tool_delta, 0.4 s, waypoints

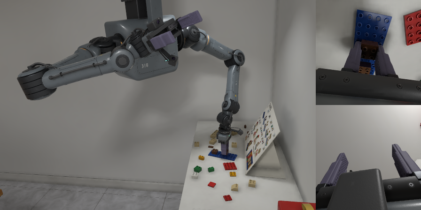R 58 40 656, 56 -23 -80, -71 36 -60, 94. L 321 812 1348, 0 100 0, -53 0 -85, 30. Base. Camera 848, -3 34 94, 100 10 0

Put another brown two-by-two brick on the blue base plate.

L500500507500500500471 B500500500
